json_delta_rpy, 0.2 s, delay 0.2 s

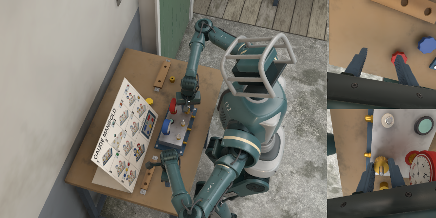R 313 -74 71, 0 1 -100, 94 35 0, 27. L 295 285 62, 0 0 -100, 8 -100 0, 56. Base. Camera 80 984 1784, 17 -51 -85, -95 -30 -1

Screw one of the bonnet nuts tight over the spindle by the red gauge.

{"right": {"grip": 0.38}}
